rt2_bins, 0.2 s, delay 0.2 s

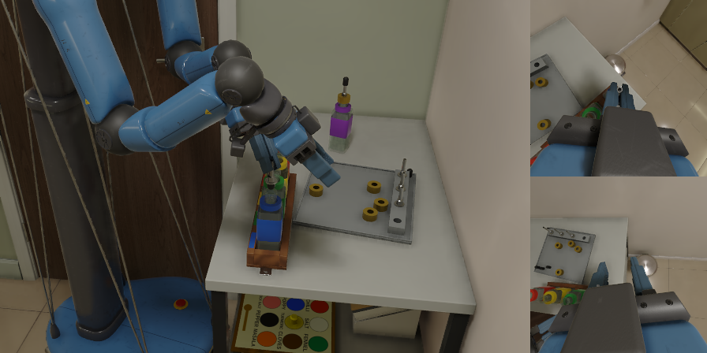R 609 -247 291, 60 29 -74, 44 -90 0, 42. L 482 -168 225, 52 -42 -74, -62 -78 0, 7. Base. Camera 770 -1067 807, -26 80 -54, 94 33 2

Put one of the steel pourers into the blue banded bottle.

0 128 128 128 128 128 128 141 128 128 122 128 128 128 255 128 128 128
